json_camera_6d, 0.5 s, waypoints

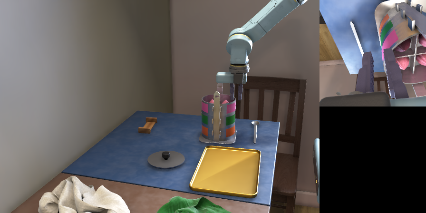R 284 -36 1277, 4 95 31, -97 -4 25, 15. Camera 566, -4 -95 -32
{"arm": {"position": [0.284, -0.036, 1.277], "rotation": [-0.252, 0.312, -0.916, -0.967, -0.043, 0.251], "gripper": 0.015}}

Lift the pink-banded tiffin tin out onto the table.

{"arm": {"position": [0.291, -0.047, 1.327], "rotation": [-0.240, 0.320, -0.917, -0.970, -0.035, 0.241], "gripper": 0.015}}
